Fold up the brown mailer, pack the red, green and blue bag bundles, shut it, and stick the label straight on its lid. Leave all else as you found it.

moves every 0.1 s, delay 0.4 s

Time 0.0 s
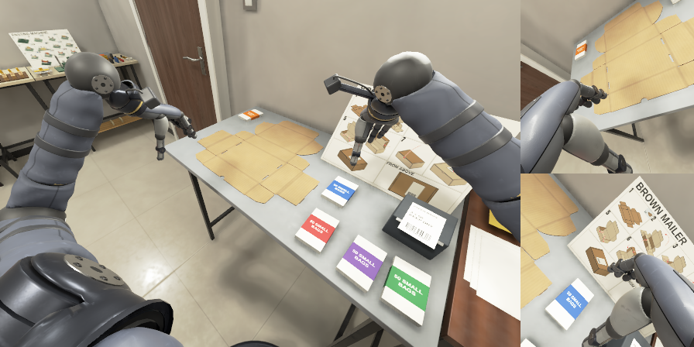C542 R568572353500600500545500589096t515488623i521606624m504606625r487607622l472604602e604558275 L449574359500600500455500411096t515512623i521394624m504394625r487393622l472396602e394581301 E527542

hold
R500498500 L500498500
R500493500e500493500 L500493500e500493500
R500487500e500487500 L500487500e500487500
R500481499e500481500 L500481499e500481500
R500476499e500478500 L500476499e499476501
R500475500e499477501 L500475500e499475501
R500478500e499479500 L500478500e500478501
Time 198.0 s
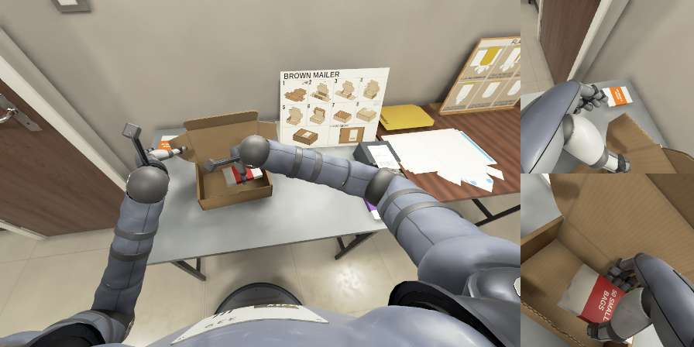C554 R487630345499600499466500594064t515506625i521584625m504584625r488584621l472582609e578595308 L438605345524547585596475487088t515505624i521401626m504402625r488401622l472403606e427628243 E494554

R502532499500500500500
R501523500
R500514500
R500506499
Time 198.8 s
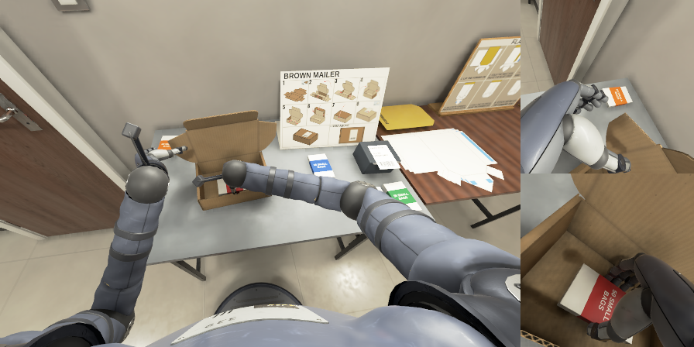C554 R480651346500600500476500597064t515506625i521584625m504584625r488584621l472582609e566603303 L438605345524547585596475487088t515505624i521401626m504402625r488401622l472403606e427628243 E494554

Rt500499500i500501500m500501500r500501500l500501500
Rt500498500i500502500m500502500r500502500l500503500
Rt500497500i500504500m500504500r500504500l500504500
Rt500497500i500504500m500505500r500505500l501502500
Rt500490500i500512500m500512500r500513500l500512497
Rt500493500l500511497
Rt500496500
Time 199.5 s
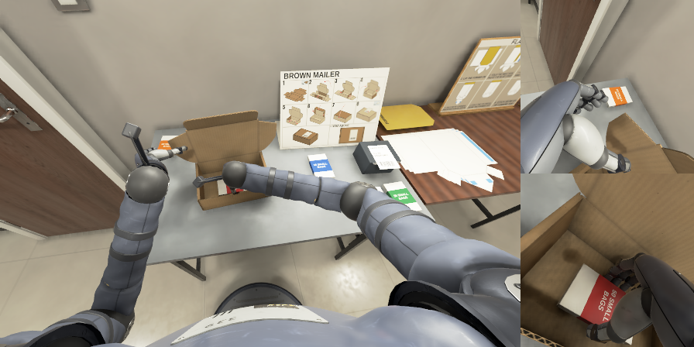C554 R480651346500600500476500597068t516503624i521585625m504585625r487585622l472583609e565604303 L438605345524547585596475487088t515505624i521401626m504402625r488401622l472403606e427628243 E494554

Rt500501500l500504498
R500497500l500503499
R500483500
R500467500e501487510
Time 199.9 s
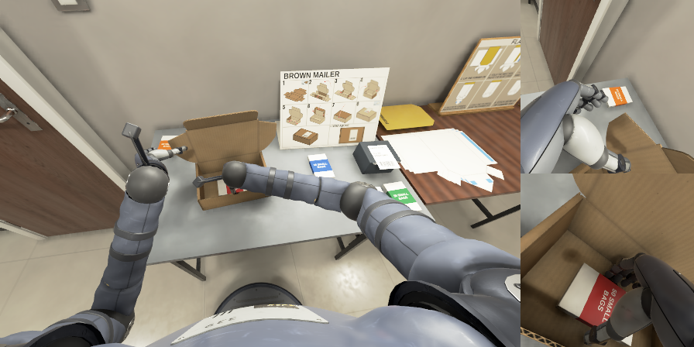C554 R480651346500600500476500597087t515494625i521596625m504596625r487597622l472594607e565604303 L438605345524547585596475487088t515505624i521401626m504402625r488401622l472403606e427628243 E494554

R500459500e501483513
R503460500500501500500
R513467499500505499500
R525475498500510499500
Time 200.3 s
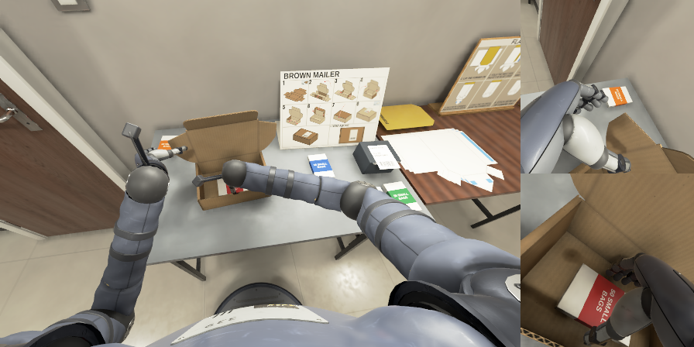C554 R480649346500600500476500597088t516495625i521598625m504598625r487599622l472599605e566603304 L438605345524547585596475487088t515505624i521401626m504402625r488401622l472403606e427628243 E494554

R539487497500517500500
R549497496499521500500
R555503496499523500500e531506489
R555504496500523500500e532504489
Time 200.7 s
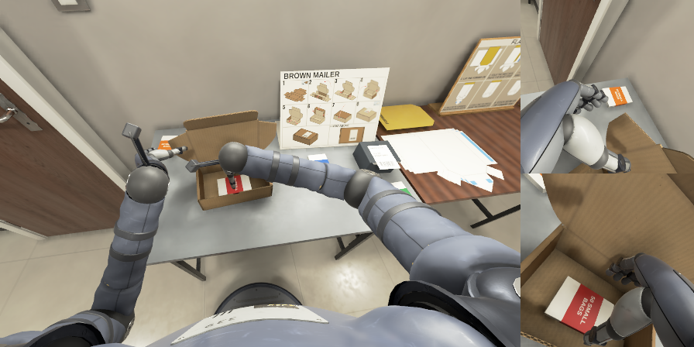C554 R482633346500600500478500598088t516495625i521598625m504598625r487599622l472599605e567597308 L438605345524547585596475487088t515505624i521401626m504402625r488401622l472403606e427628243 E494554

R555505495500523500500
R555504496500523499500
R555504496499522499500
R555505496499521499500e531500483
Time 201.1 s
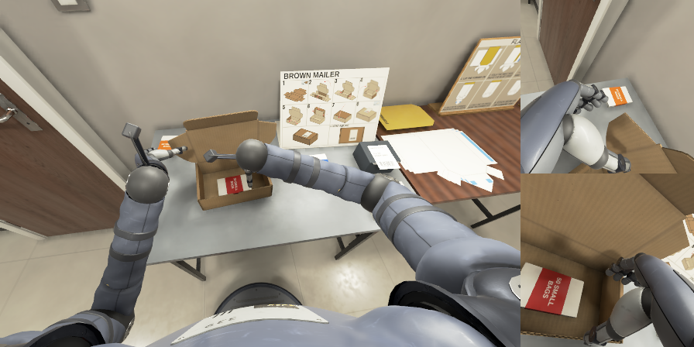C554 R501629345500600500507500600088t516495625i521598625m504598625r487599622l472599605e578599305 L438605345524547585596475487088t515505624i521401626m504402625r488401622l472403606e427628243 E494554

R555505496500521500500e532498482
R554505496500520500500e531497481
R554506496500519499500e530497480 L500500500
R555506496500519499500e530494479
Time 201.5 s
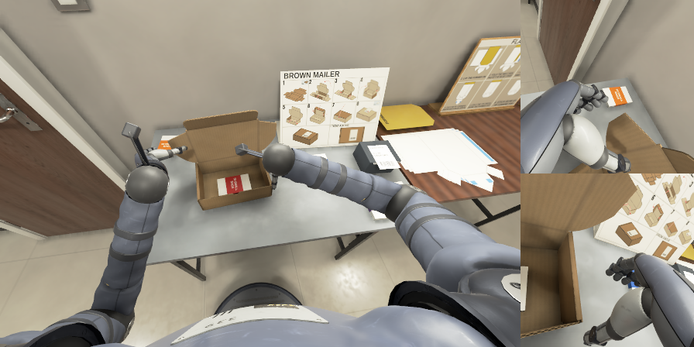C554 R524631343500600500539500592088t516495625i521598625m504598625r487599622l472599605e591601299 L438605345524547585596475487088t515505624i521401626m504402625r488401622l472403606e427628243 E494554

R555505496500518500500e530492478
R554505496500517500500e529490478
R554505496499516500500e528488478
R554505496499515499500e527486478
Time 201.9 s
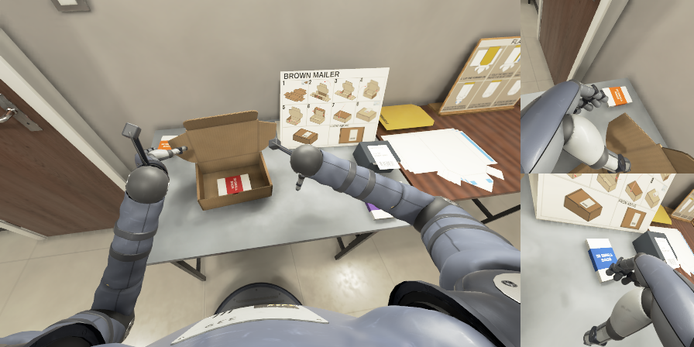C554 R548633342500600500564500577088t516495625i521598625m504598625r487599622l472599605e605600291 L438605345524547585596475487088t515505624i521401626m504402625r488401622l472403606e427628243 E494554

R554505496500514499500e526484477
R555505496500514500500e525482477
R555505496500513500500e524479478
R554505496500512500500e522478480
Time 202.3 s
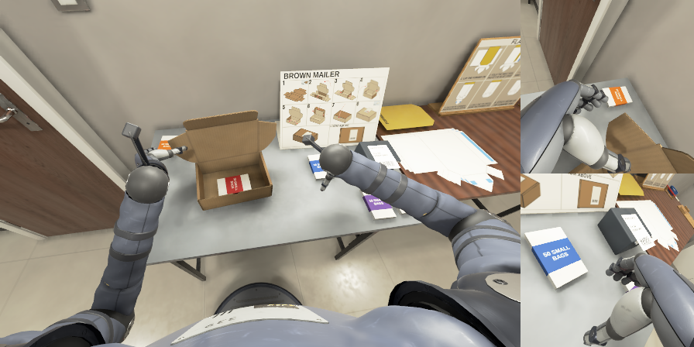C554 R571636340499600500581501558088t516495625i521598625m504598625r487599622l472599605e617596281 L438605345524547585596475487088t515505624i521401626m504402625r488401622l472403606e427628243 E494554

R554505497500511499500e520477481
R554504497500510499500
R555503496500509500500
R553505496500508500500
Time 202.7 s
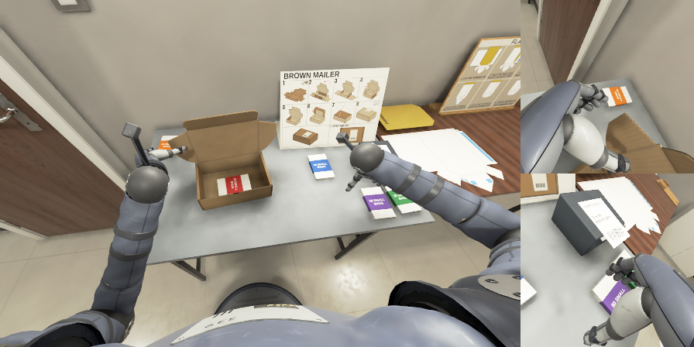C554 R594638339499600500592501540088t516495625i521598625m504598625r487599622l472599605e628588271 L438605345524547585596475487088t515505624i521401626m504402625r488401622l472403606e427628243 E494554

R546509496500507500500
R535513497500505499500
R519510499
R506504500
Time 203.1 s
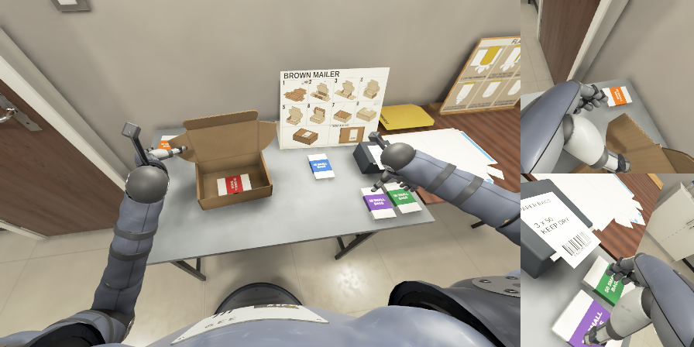C554 R618640337500600500597501526088t516495625i521598625m504598625r487599622l472599605e636578264 L438605345524547585596475487088t515505624i521401626m504402625r488401622l472403606e427628243 E494554

R500500500501500500500
hold
R500500499500500500500
R500501500
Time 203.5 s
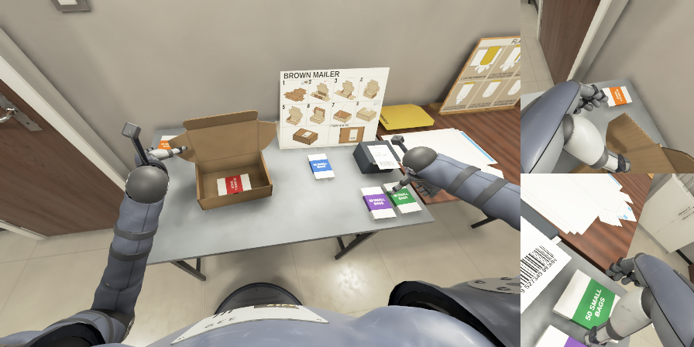C554 R633644336500600500598500519088t516495625i521598625m504598625r487599622l472599605e638573260 L438605345524547585596475487088t515505624i521401626m504402625r488401622l472403606e427628243 E494554

R502506500
R503512501500501500500
R502514500
R500513500
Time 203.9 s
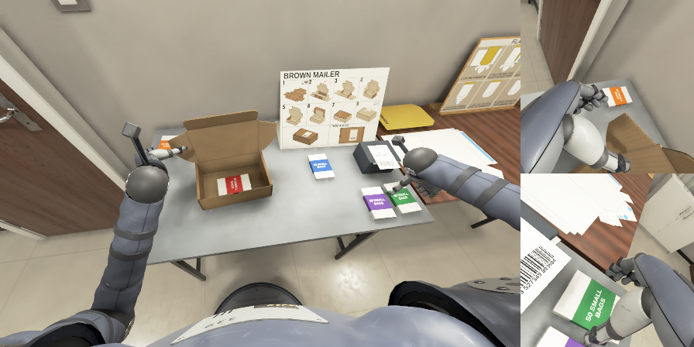C554 R633644336500600500598500519088t516495625i521598625m504598625r487599622l472599605e639573260 L438605345524547585596475487088t515505624i521401626m504402625r488401622l472403606e427628243 E494554

R500511500
R500510500
R500506500
hold
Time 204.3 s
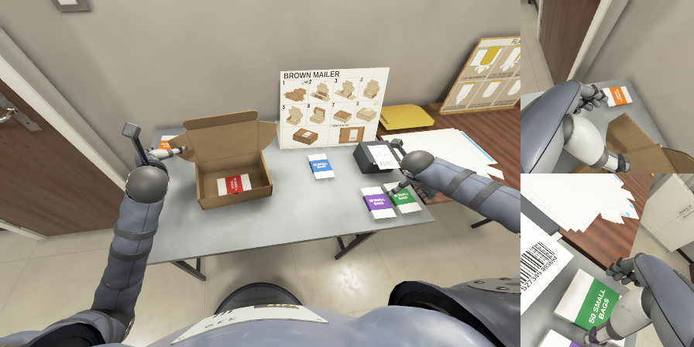C554 R634648337500600500598500518088t516495625i521598625m504598625r487599622l472599605e638575260 L438605345524547585596475487088t515505624i521401626m504402625r488401622l472403606e427628243 E494554

hold
Rt499503500i500495500m500495500r500496500l500498501
Rt499504500r500495500l500497501
Ri500495500m500495500r500495500l500497501
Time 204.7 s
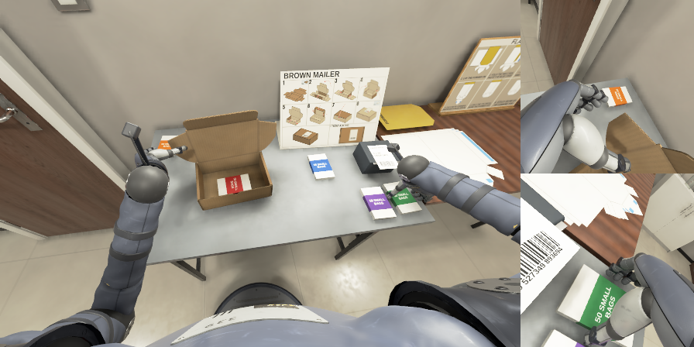C554 R634652337500600500598500518088t516495625i521598625m504598625r487599622l472599605e637578261 L438605345524547585596475487088t515505624i521401626m504402625r488401622l472403606e427628243 E494554

Rt500503500i500495500m500495500r500495500l500498501
Rt500503500i500495500m500495500r500495500l500495502
Rt500503500i500495500m500495500r500495500l500487503
Rt500503500i500495500m500495500r500495500l500498501
Rt500498500i500499500m500495500r500495500l500495501
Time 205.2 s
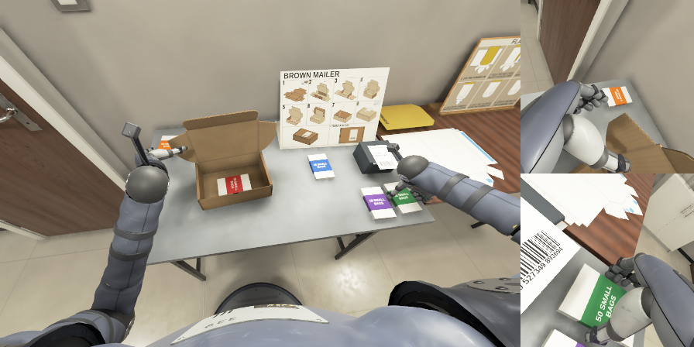C554 R634652337500600500598500518080t515499625i521593625m504594625r488594622l472596606e637578261 L438605345524547585596475487088t515505624i521401626m504402625r488401622l472403606e427628243 E494554

Rt500503500i500499500m499500500r500495500
Rt500510501i500497500m500501500r500497500
Rt500516501i500493500m500498500
hold
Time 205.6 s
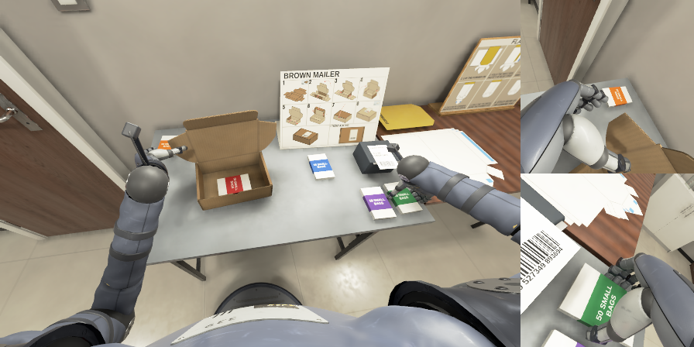C554 R634652337500600500598500518073t515501625i521588625m504588625r488588621l472587609e637578261 L438605345524547585596475487088t515505624i521401626m504402625r488401622l472403606e427628243 E494554

Rt500514500i500491500m500496500r500497500l500499500
hold
R500498500m500496500r500496500
R500490500
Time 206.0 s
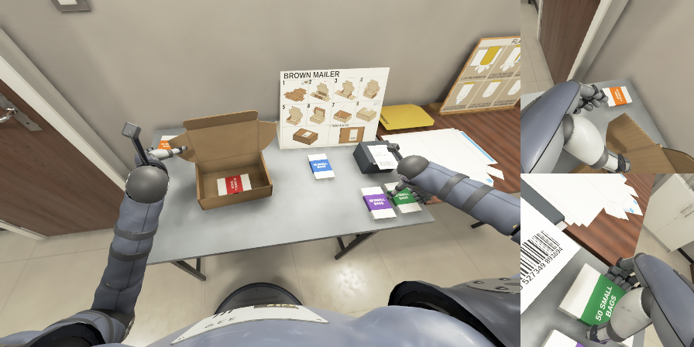C554 R634652337500600500598500518071t515502625i521587625m504588625r487586622l472585610e637578261 L438605345524547585596475487088t515505624i521401626m504402625r488401622l472403606e427628243 E494554

R497482500500499500500t500512500i499491500m500495500l500498500
R485480500500492500500
R470483501500485500500t499513499m500496499r501496500
R456487502500480500500
R447490502500478500500
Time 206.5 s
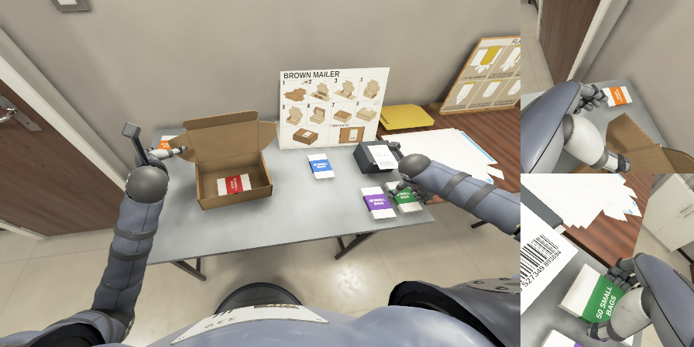C554 R634649337500600500598500518066t516505625i521585625m504585625r487585622l472584610e637577260 L438605345524547585596475487088t515505624i521401626m504402625r488401622l472403606e427628243 E494554

R444491502500477500500e495508508
R445490503500479500500
R445489503500481501500
R444489503500482501500
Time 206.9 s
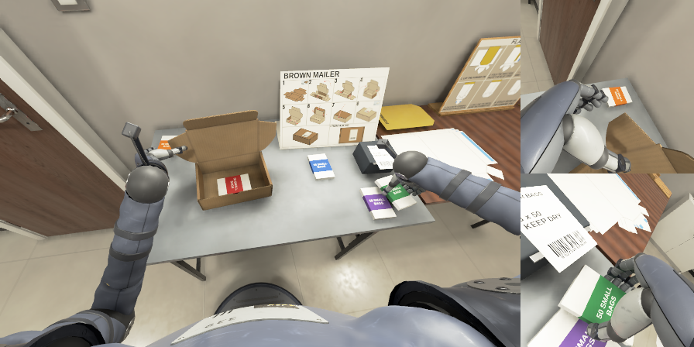C554 R619643337500600500592500540064t515505625i521584626m504584625r488583622l472582610e638574260 L438605345524547585596475487088t515505624i521401626m504402625r488401622l472403606e427628243 E494554

R444490503500483500500
R444490503500484500500
R445490504500485500500
R445490504500485500500e475519526
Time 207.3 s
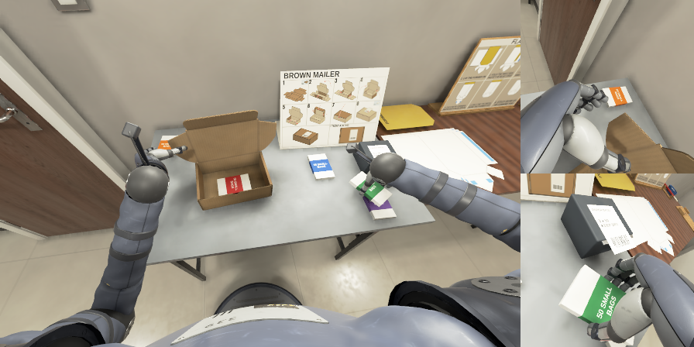C554 R596638338500600500576500566064t515506624i521584626m504584625r488583622l472582610e635580264 L438605345524547585596475487088t515505624i521401626m504402625r488401622l472403606e427628243 E494554

R445491504500486501500
R444491504500487501500
R444493503499487500500
R444493504500486500500
